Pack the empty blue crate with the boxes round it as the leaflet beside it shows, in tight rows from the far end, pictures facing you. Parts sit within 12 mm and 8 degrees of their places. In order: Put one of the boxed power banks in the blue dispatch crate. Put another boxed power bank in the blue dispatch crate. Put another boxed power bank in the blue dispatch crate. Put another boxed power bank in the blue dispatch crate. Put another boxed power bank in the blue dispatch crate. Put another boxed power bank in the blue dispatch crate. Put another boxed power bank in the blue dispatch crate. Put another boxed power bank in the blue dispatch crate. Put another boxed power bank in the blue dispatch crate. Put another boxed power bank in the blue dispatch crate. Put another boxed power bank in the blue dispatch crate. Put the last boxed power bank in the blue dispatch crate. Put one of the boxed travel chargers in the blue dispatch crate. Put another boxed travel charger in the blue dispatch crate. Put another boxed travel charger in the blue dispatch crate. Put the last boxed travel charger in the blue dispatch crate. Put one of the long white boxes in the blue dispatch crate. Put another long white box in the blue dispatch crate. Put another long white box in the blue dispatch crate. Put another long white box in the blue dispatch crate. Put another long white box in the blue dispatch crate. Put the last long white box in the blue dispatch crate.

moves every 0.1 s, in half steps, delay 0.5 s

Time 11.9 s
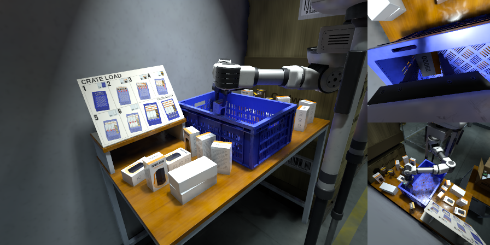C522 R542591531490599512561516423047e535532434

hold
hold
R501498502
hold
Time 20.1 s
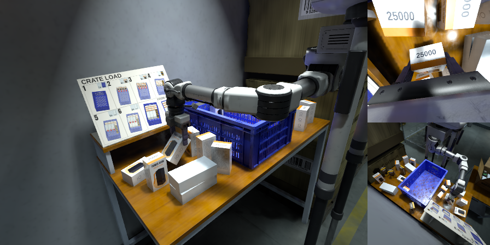C522 R484598436499600500563500423071e555542381

R541398585501442502500
R543398584503438501500
R542400586504436500500e492420538
R543402588507434501500e498414539
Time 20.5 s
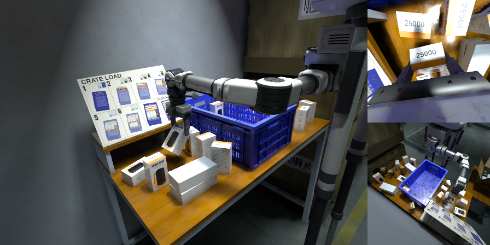C522 R486587441500600500572500430071e555538381

R545406592509434504500
R547416602513436504500e493454539
R548434608518440504500e489472539
R550478611525444505500
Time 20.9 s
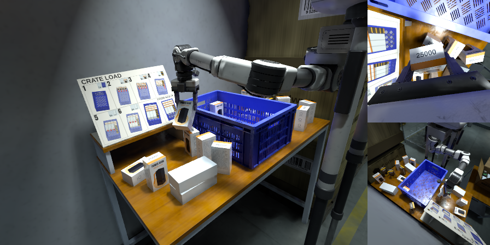C522 R495566458499600501594501466071e552526387

R549526610530446507500
R543568602535452507500
R534594588540458509500
R528608578546466510500
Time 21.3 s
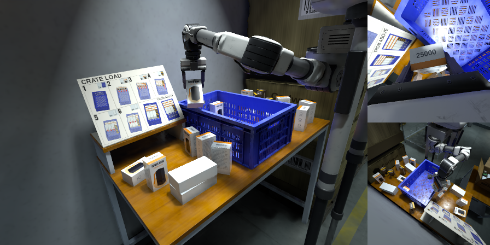C522 R505548478495600508599504512071e551512396

R527612570551472512500
R526612568552478514500e493608477
R524608564550486515500e494634480
R521596550540494513500
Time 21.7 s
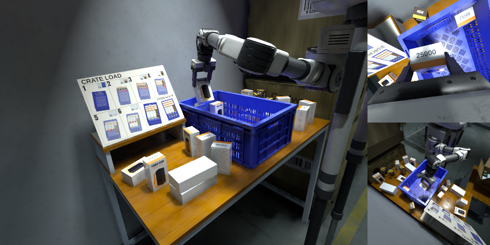C522 R514555501484595526588502547071e548513400

R515580530528498510500
R506550512514498506500
R502522504
R499504498
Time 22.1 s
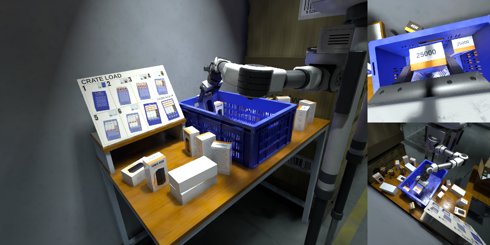C522 R518576514469581550578492561071e547529395

hold
hold
R502498499503500501500
hold
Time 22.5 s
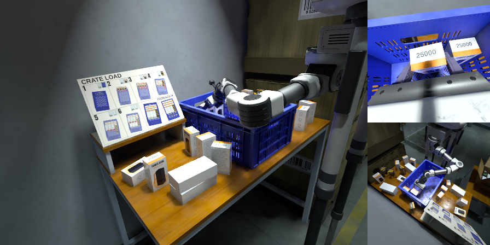C522 R522593522462566565577484562071e548552393

R498504505e497498504
R494514519
R493520526
R496520527
R496512518500500500510
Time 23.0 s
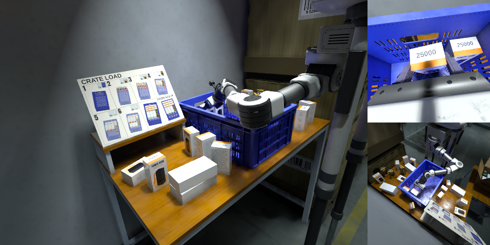C522 R522593522462566565577484562071e548553393

R497506508500500500505
R498502501
hold
hold
